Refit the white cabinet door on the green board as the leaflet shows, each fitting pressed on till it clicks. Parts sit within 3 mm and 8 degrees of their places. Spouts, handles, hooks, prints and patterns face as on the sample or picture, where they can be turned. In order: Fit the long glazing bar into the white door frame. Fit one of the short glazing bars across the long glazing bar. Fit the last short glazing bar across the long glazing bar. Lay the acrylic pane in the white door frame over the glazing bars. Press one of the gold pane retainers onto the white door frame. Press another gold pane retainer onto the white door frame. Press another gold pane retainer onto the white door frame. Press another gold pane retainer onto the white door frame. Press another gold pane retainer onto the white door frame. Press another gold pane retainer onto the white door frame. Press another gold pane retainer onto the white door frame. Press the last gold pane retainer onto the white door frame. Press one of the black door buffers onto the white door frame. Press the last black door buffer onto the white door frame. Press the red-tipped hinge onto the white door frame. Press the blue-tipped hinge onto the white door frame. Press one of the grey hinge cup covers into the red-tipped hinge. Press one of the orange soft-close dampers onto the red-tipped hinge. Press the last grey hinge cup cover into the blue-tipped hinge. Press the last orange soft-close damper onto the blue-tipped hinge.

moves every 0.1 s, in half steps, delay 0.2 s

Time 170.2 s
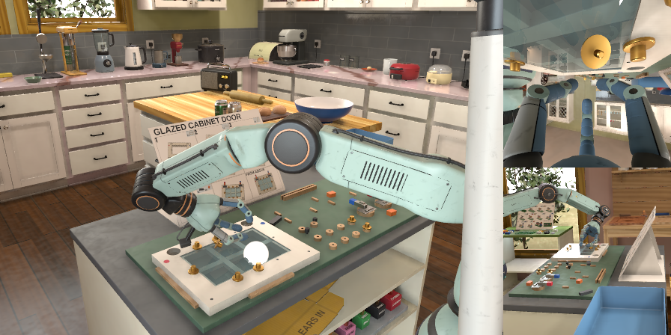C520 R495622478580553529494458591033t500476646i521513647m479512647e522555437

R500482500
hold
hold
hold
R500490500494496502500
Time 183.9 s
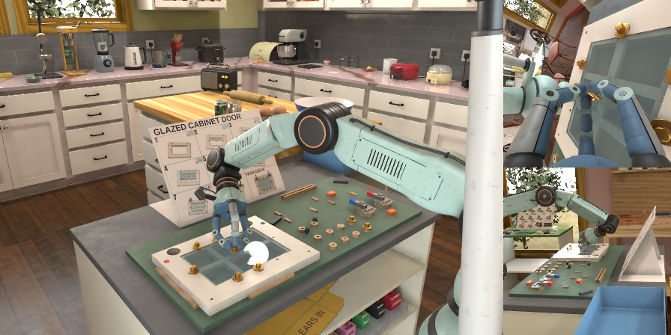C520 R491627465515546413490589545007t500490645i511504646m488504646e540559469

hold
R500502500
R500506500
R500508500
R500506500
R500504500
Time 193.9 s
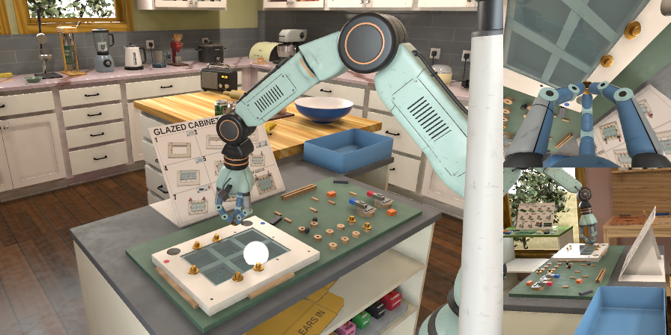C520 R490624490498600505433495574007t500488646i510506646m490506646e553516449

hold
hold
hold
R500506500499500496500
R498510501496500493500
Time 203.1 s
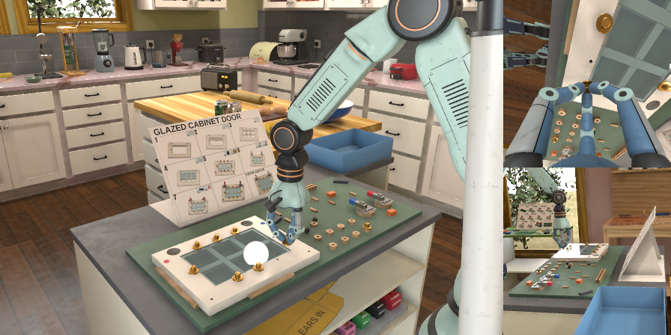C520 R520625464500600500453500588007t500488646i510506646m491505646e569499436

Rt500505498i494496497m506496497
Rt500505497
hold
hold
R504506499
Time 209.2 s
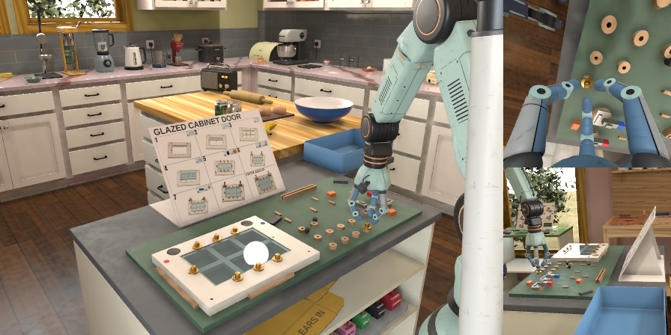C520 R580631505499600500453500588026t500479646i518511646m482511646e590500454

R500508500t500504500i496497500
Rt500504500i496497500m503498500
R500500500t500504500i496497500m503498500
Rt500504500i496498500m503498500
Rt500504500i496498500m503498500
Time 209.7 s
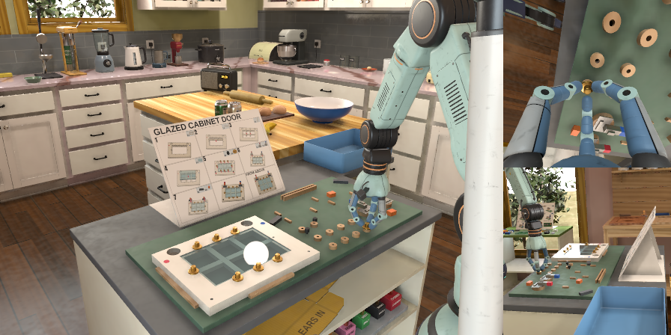C520 R580634506499600500453500588016t500484646i513507647m485509646e590501456

Rt500504500i496498500m503498500
Rt500504500i498499500m504498500
Rt500501499i496498498m502499499
Rt500504497i492495495m506496496
Rt500506496i490494493m509495494
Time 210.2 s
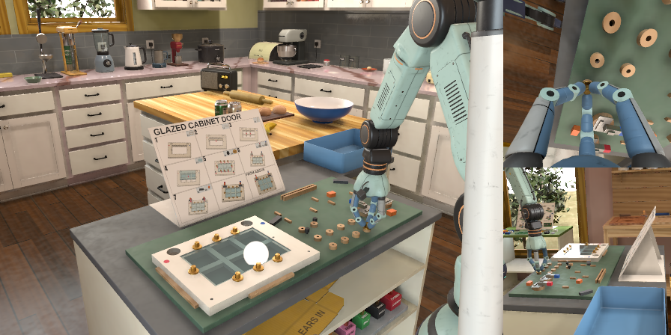C520 R580634505499600500453499588009t500488647i510506647m488507647e590501456

Rt500505497i492496495m507496496
R500498500
R500486500t500505498
R500470500
R498458499
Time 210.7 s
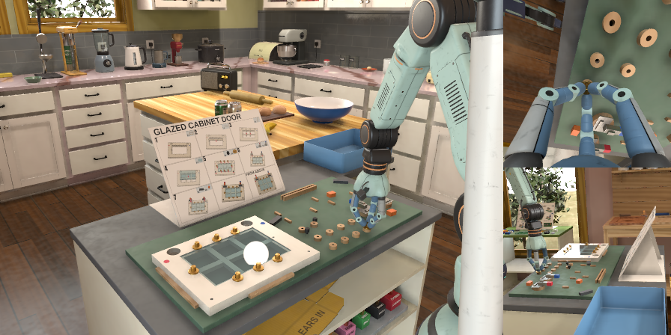C520 R580633505499600500453500588007t500488646i509505646m488506646e590500455

R491452496
R460460488
R426474478
R408486473
R401492471t500506497i493496496m508496496
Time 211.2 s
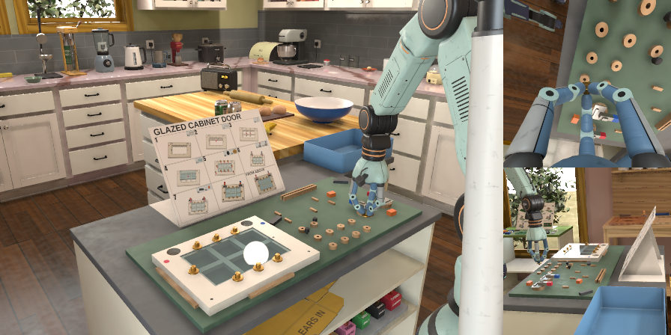C520 R574623504499600500453499588007t500488646i509505646m488506646e589496447

R401498471t500507497i492495496
R401500471t500508496i491495495m510495495
R402500473
R401500471i490494494
R403506470
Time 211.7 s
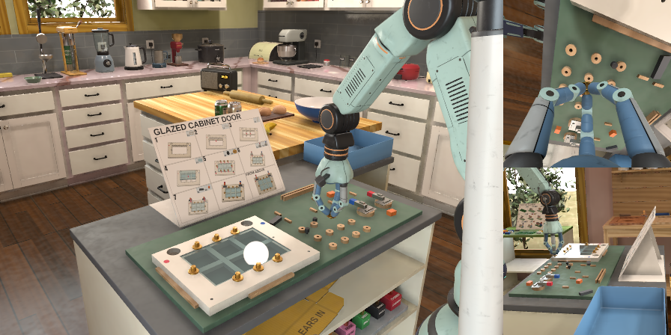C520 R548621496500600500453500588007t500489646i509505646m489507646e580498445

R403510472499500502500
R408518473
R419524474
R441520481
R462514489
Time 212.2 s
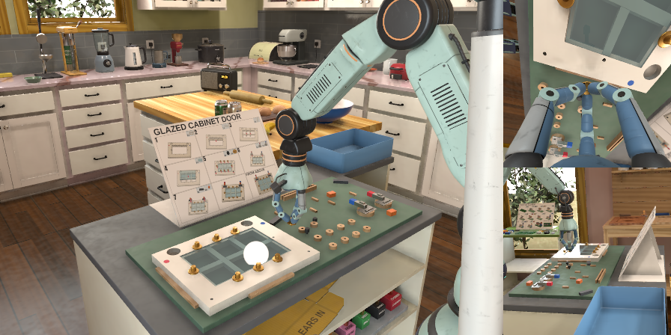C520 R522624489500600500453500588007t500489646i509505646m489507646e568504446

R482506496
hold
R500500500
hold
R500502500
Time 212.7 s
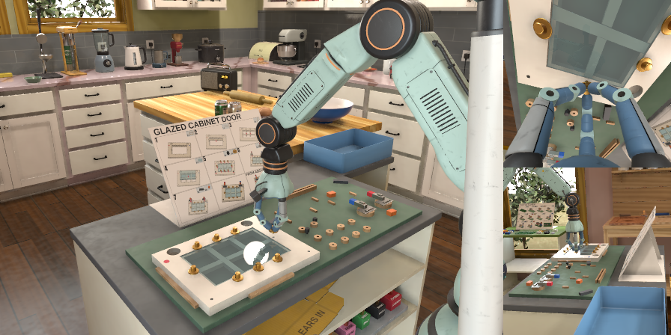C520 R515626487499600500453500588007t500489646i509505646m489507646e565506447

R499506498
R501512496
R501514498
R500514500
R498514501i490495495m509493495
R500514500
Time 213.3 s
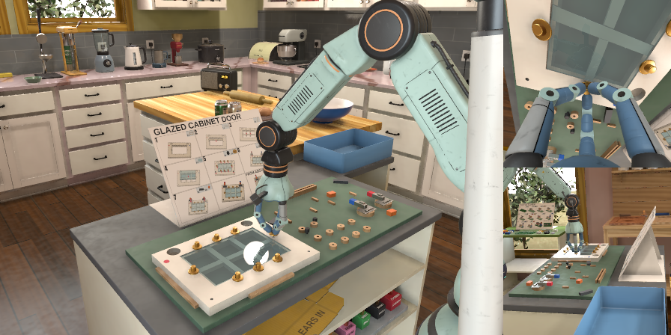C520 R515629486499600500453500588007t500489646i509505646m489507646e564507447

R500508500
R500504500
hold
hold
R500514500m510494494
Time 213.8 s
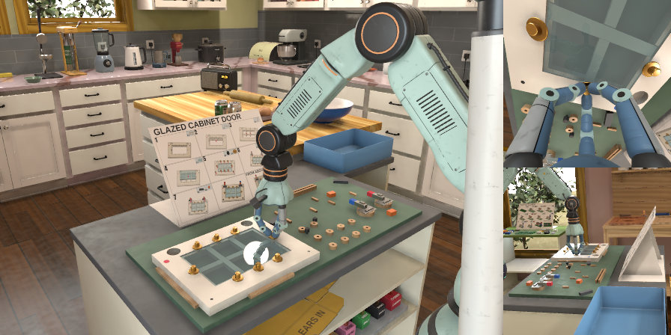C520 R515631486499600500453500588007t500489646i509505646m488506646e563507448

R500524500
R502528499
R502534499t500507497i490495495m510495496
R502534499
R502532499
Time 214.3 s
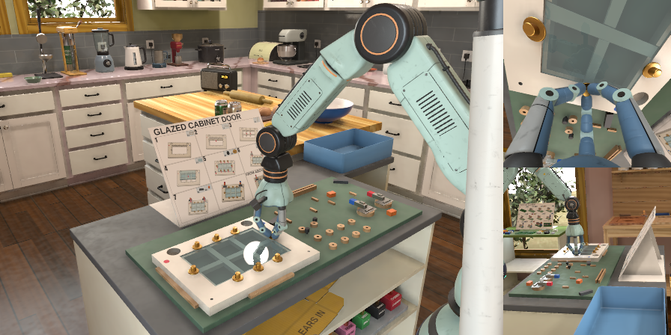C520 R515632486499600500453499588006t500489645i508505645m488506645e562508448

R502520499
R502508499t500505498i493496497m507496497
R502500499t500502499i497498499m503499499
R502496499t500499500i501500500m499500500
R502496499t500497500i502501500m497501500
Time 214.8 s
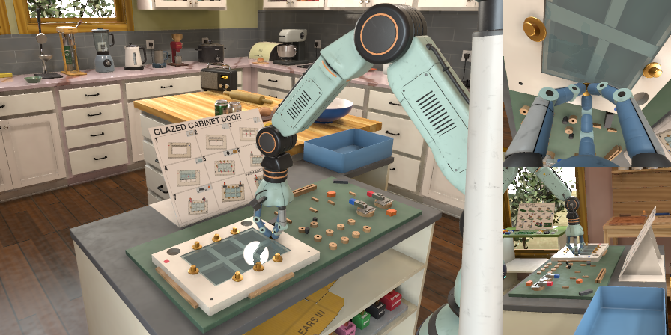C520 R515632486499600500453500588007t500489646i509505646m488506645e563508448

Rt500495499i503502499m496502499
R500498500
Ri502501499m499500500
Rt500498501i504502501m500500501
Rt500498501i504502501m500501501
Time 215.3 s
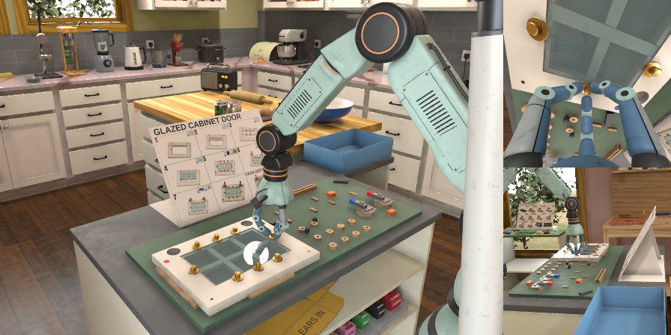C520 R515631486499600500453500588016t500484645i512507645m484508645e563507448

Rt500498501i504502501m499501501
Rt500498501m499501501
R500496500m499501501
R500484500
R502470501500498500500
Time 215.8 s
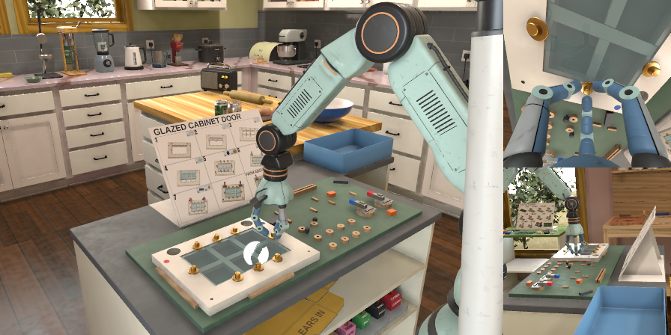C520 R515631486499600500453500588022t500481646i516509646m483509646e563507448

R517458510500494500500
R537458523500488500500t500498500i501501500m499501500
R564472537500484500500
R581494549499482498500t500499500
R579522549499482498500
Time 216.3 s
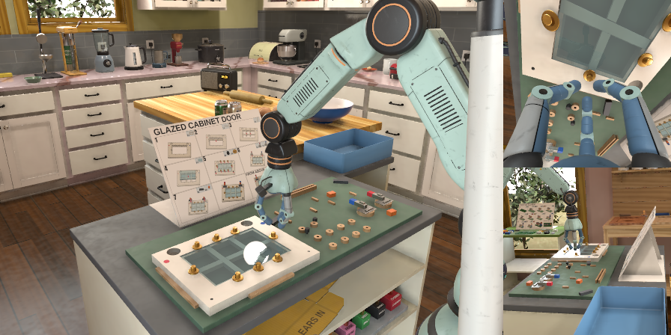C520 R520622489499600500448500585024t500480646i517510646m483510647e571502446

R565540541500484500500
R547542527500488500500
R529530517500492500500
R512516507
R504506501501498498500
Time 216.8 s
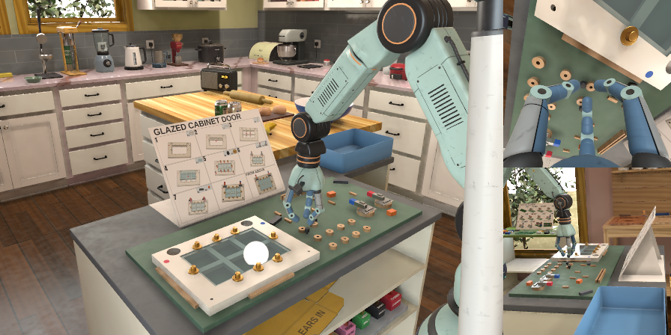C520 R538629500499600499436500577025t500479646i518510646m482510647e574504452

hold
hold
R500504500
R498508499
R498514499
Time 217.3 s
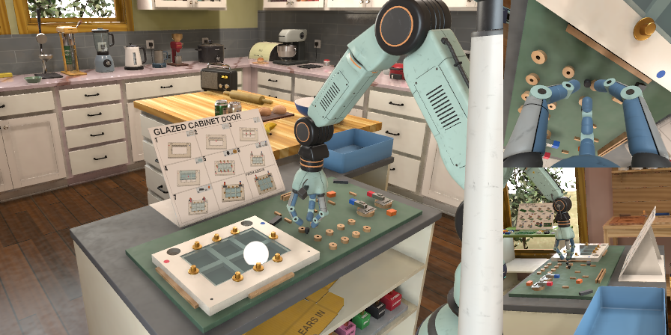C520 R539630500499600500435500576025t500479646i518510646m482510647e574505453

R500516500
R500518500
R500516500t500505500i496498500m504497500
R500510500
R500504500t500505500i496498500m504497500
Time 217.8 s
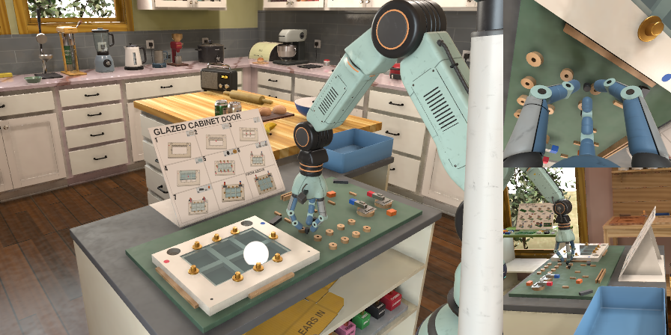C520 R538634500500600499435500576025t500479646i518510646m482510647e572507455

Rt500505500i496498500m505497500
Rt500505500i496498500m505498500
R500500500t500505500i496497500m505498500
Rt500505500i496497500m505497500
Rt500502499i497498498m504497498
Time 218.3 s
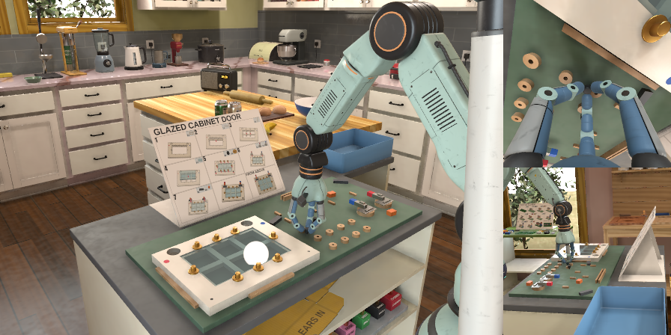C520 R538635500500600500435500576011t500487647i512507647m489507647e572507455

Rt500505497i493496495m508495495
Rt500508495i489493493m512493492
Ri489494494m511494493
Rt500505497i493496496m507496496
hold
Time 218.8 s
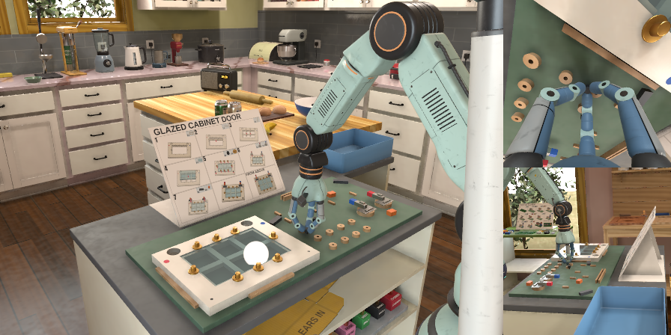C520 R539635500500600500435500576007t500489646i511506646m491505647e572507455

R500498500
R500486500
R500470500
R499454498
R493448489
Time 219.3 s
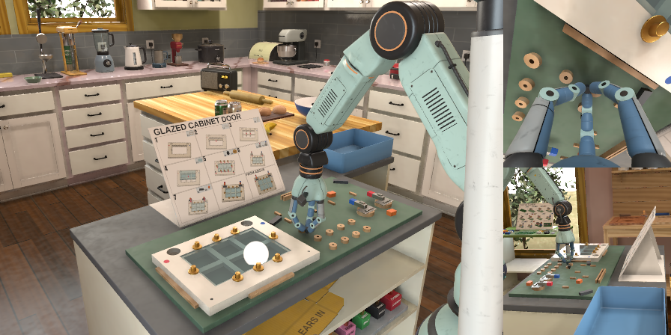C520 R538633500500600500435500576008t500488646i511506646m490505647e573505453

R471460462
R449476433
R438488417498502501500
R435494414
R436498416t500507497i491496496m508495495
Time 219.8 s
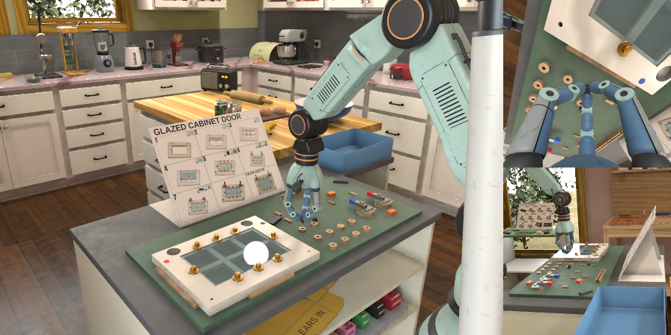C520 R531623490500600500435500576008t500488646i511506646m490505647e574500444

R436498416t500507496i490496495m509494494
R435500414t500508496i490495494m510494493
R438500415m510494494
R435500414t500506497i492496495m509495495
R435500414t500507497i491495495
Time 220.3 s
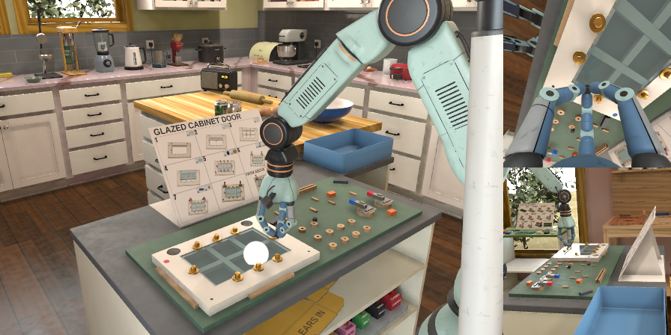C520 R514622467500600500436500577007t500489646i511507646m490505646e567500436

R435502414i490495495m510494494
R438502415
R438504415t500506497i491495496m509495495
R438508417t500507496i490495495m510494494
R439516419t500506497i492495496m509495495
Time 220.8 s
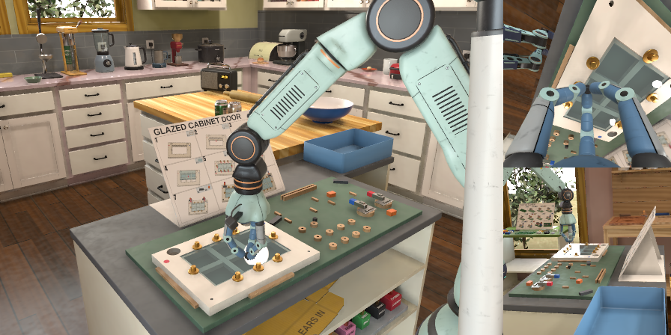C520 R497623444500600500436500577007t500489646i511507646m490505646e558503428

R445522426t500507497i491495495m510495495
R461520446t500506497i492495495m509495495
R474514466i491495495
R490508484t500507497
hold
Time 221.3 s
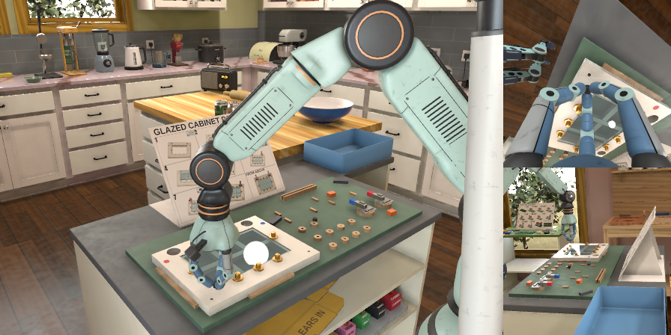C520 R483627426500600500436501577007t500489646i511506646m490506646e548509422

hold
hold
R500504500
R500508500
R501512502
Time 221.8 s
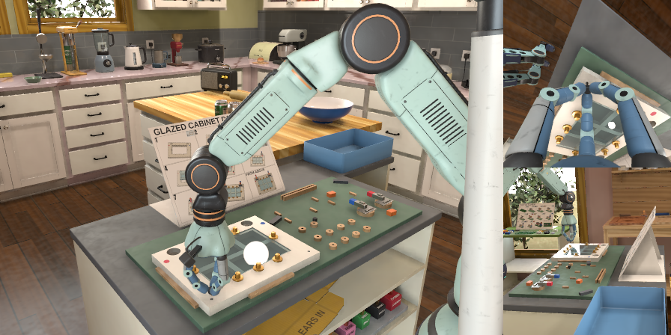C520 R482628425500600499436500577007t500489646i511507646m490505646e548509422

R501514502
R500514500
R500514500
R500512500t500507496i490495494m510494494
Rm509495495
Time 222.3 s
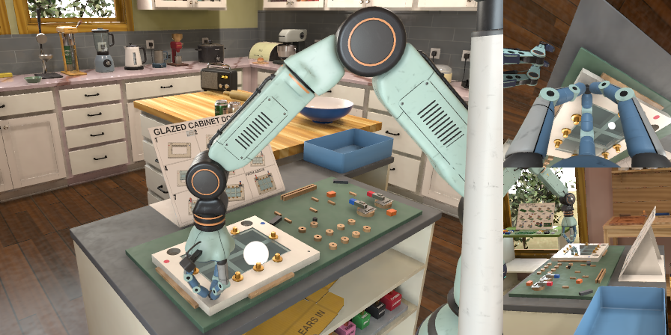C520 R482630425500600499436500577007t500489646i511506646m490505646e546510422

Ri488495494m508495496
Ri490494495m507496496
Rt500501499i495497498m503499498
Rt500501500i498499500m501500500
Rt500499500i501501500m499501500
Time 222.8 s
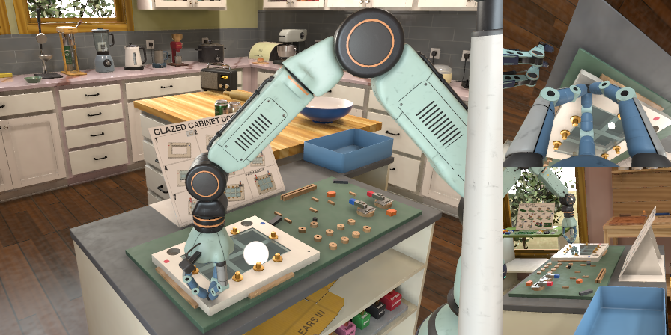C520 R482631425499600499436500577003t500491645i511507645m493503644e546511422

R504504499t500497500i503502500m497502500
R504500499t500496500i504502500m496502500
R502490499
R500482500t500501502i503501502m500500503
R500482500t500501502i503501502m501500503
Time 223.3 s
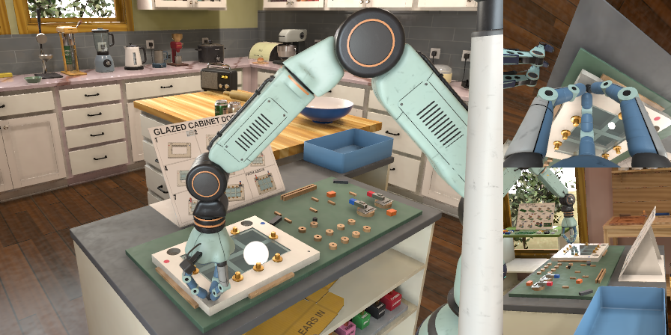C520 R482631425500600499436500577011t500488645i514509645m490505644e547510422

R500486500t500502501i502501501m502500501
Rt500504500m505498500
R500500500t500505500m505497500
R500506500t500505500
R500508500t500505500m504497499
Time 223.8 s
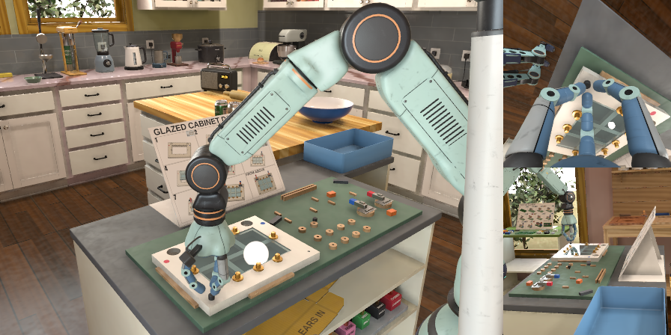C520 R482627425500600499436500577010t500491646i517510647m492505647e548509422

R500516500t500503498i495497498m506496497
R502522499t500503499i496498500m503498499
R500524500i496498500m502498499
R499526498i497498501
R499526498t500502500i496498500m501498499
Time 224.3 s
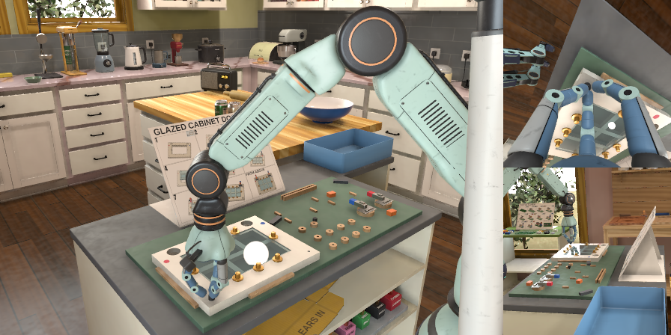C520 R482630425500600499436500577004t500494647i514508646m494505647e547510422

R499522498t500491500i500499500m493502499
R498510499t500488500i501500500m491502499
R498494501t500487501i502501500m490502500
R500472500t500491501m490502502
R502456499t500499500m497501501
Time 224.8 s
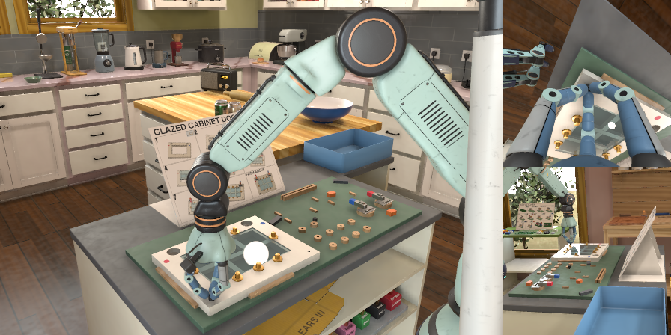C520 R482631424500600499436500577010t500486646i512507647m490506645e547510422

R502470499t500503500m501500501
R498490501m503500500
R498500501
hold
R502500501t500494500i505503500m496503500
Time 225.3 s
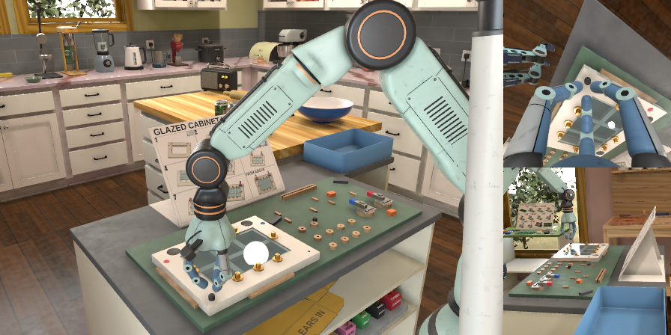C520 R482624424500600499436500577015t500485647i513507647m486508646e550508422

R510498514500498500500
R521494532
R537492554
R553490573500498500500i501501500m499500500
R560492585
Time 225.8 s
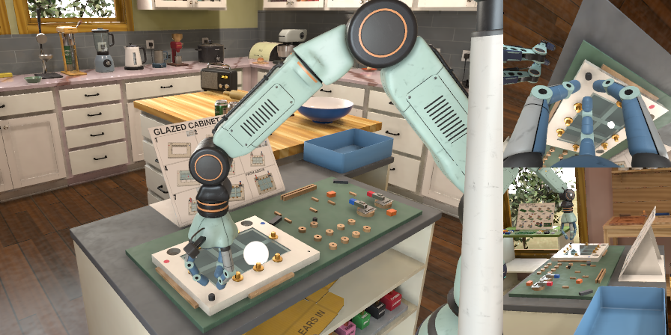C520 R485624429500600499435500576025t500479647i517510647m483510646e553505425

R561496589502496499500
R562500591
R561500589502498499500
R563500589499498498500
R564500591499496498500
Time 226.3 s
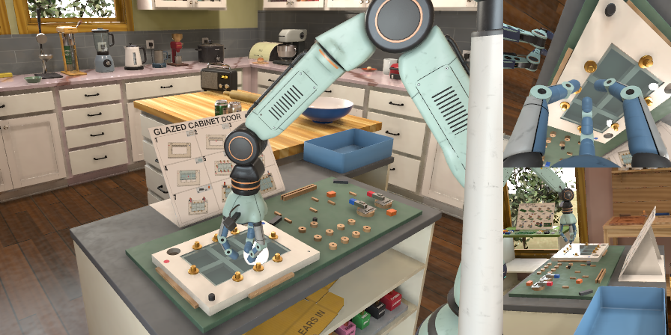C520 R502622452499600499433500575026t500479647i518510647m482510646e563501433

R561500589502496499500
R561500589
R561500589502498499500
R561500589
R561500589501496498500
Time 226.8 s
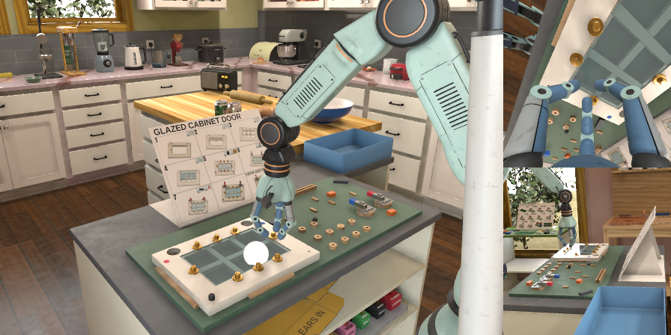C520 R518622476499600499431500573026t500479647i518510647m482510646e570500441

R561502587
R563506589502498499500
R563512587502498499500
R557524582502496499500
R551532573
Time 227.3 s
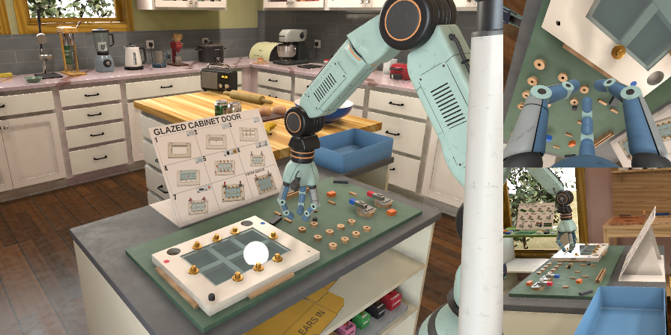C520 R535623500499600499430500571026t500479647i518511647m482510646e575503451

R537528554
R524520535
R512510515
R503504503
hold
